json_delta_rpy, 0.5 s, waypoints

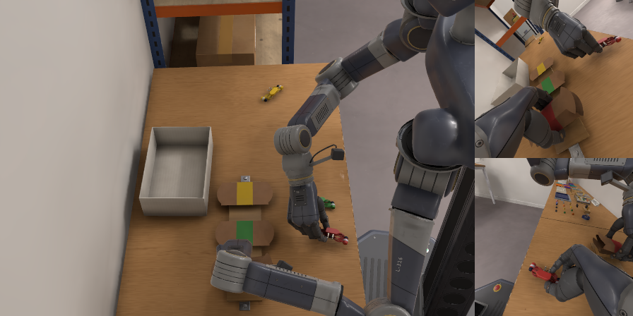R 256 149 781, -43 3 -90, 7 100 0, 9, tips 16 28 124, 16 62 125, 6 44 69, -9 40 61, -21 39 55. L 423 292 790, 0 1 -100, -17 99 1, 44, tips 16 -18 124, 21 -77 125, 4 -76 124, -12 -82 122, -28 -79 109. Base. Camera 249 951 1993, 16 -63 -76, -98 -19 -5

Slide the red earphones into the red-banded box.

{"right": {"position": {"x": 63.3, "y": -47.8, "z": 71.0}, "rotation": {"roll": -0.2, "pitch": -2.3, "yaw": -10.3}, "grip": 0.00, "thumb": {"thumb_x": 0.1, "thumb_y": 9.0, "thumb_z": -2.0}, "index": {"index_x": 0.8, "index_y": -7.0, "index_z": -2.0}, "middle": {"middle_x": 0.1, "middle_y": 0.1, "middle_z": -5.0}, "ring": {"ring_x": -0.9, "ring_y": 0.9, "ring_z": -3.4}, "little": {"little_x": -0.1, "little_y": 1.0, "little_z": -3.1}}, "left": {"position": {"x": -40.7, "y": -43.1, "z": 44.3}, "rotation": {"roll": -1.9, "pitch": -4.9, "yaw": -18.1}, "grip": 0.27, "thumb": {"thumb_x": 0.6, "thumb_y": -14.6, "thumb_z": -2.5}, "index": {"index_x": -1.0, "index_y": 13.9, "index_z": -2.0}, "middle": {"middle_x": 0.0, "middle_y": 7.0, "middle_z": 0.0}, "ring": {"ring_x": 0.0, "ring_y": 5.0, "ring_z": -0.4}, "little": {"little_x": 0.0, "little_y": 2.8, "little_z": 0.0}}, "base": {"forward": 0.0, "left": -0.1, "turn_left": 0.0}}
